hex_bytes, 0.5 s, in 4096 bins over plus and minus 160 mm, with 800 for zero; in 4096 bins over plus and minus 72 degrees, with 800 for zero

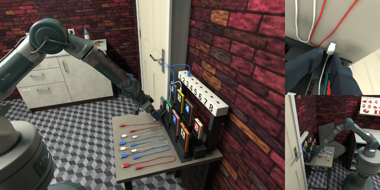R 40 579 726, 46 85 24, -40 -4 92, 23. Base. Camera 1360, -3 52 85, 100 6 0

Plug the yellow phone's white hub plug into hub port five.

80580A8187F97F7801BD9800800800
